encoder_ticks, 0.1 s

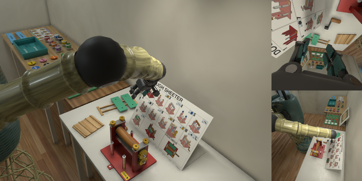R joints 126 28 38 97 -19 -44 106, 767 -56 244, -8 54 -84, -100 -7 5, 54. Torso joints 716. Base. Camera 342 -881 913, 36 73 -58, 91 -42 3
3483,2372,2477,3155,1835,1544,3252,54,716,0,0,2048

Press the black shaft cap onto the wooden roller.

3493,2265,2449,3134,1807,1577,3337,54,717,0,0,2048
